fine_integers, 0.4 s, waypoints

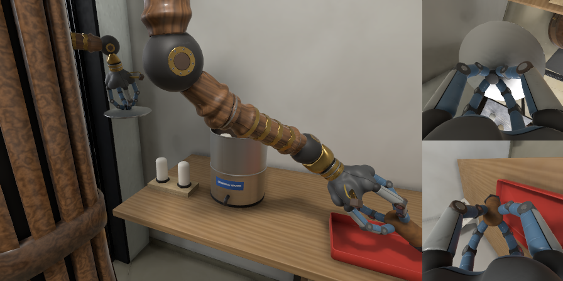R 418 -679 137, 15 -80 -58, 62 53 -58, 39, tips 0 -29 177, 30 1 177, 1 30 178, -29 0 178. L 552 407 321, 31 11 -95, -37 -90 -23, 27, tips 0 24 176, 23 0 176, 0 -23 176, -24 0 176. Camera -272 -526 518, 83 46 -31, 49 -87 0
41831,-67860,13683,7323,23501,-11311,3933,0,-2871,17745,2977,91,17738,84,3022,17825,-2903,1,17844,55179,40697,32051,-28733,6127,-4207,2694,0,2368,17625,2290,-47,17615,-33,-2286,17612,-2353,-28,17642

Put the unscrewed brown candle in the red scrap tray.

41884,-68015,9605,7312,23486,-11329,2462,0,-180,16118,-971,4,15185,13,-1118,15064,1290,102,15133,55186,40650,32121,-28733,6128,-4211,1235,0,161,16312,-1310,-447,15015,167,1214,15112,1447,-228,14742
